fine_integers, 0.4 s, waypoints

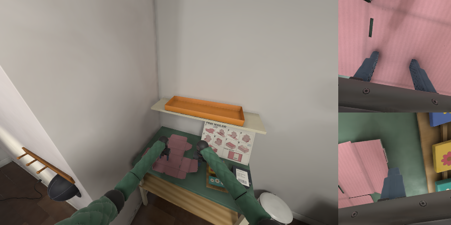R 784 -196 52, -1 -1 -100, -26 -96 1, 0. L 855 105 15, 0 0 -100, -26 -96 0, 60. Base. Camera 150 4 909, 86 7 -50, 7 -100 0
78415,-19618,5191,31028,-4161,-65,0,85501,10473,1476,-31121,4189,-8,6013,0,0,0

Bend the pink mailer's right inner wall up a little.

79499,-15778,6859,31126,-4124,-27,0,85354,10370,230,-31121,4270,-24,6024,-3,5,1
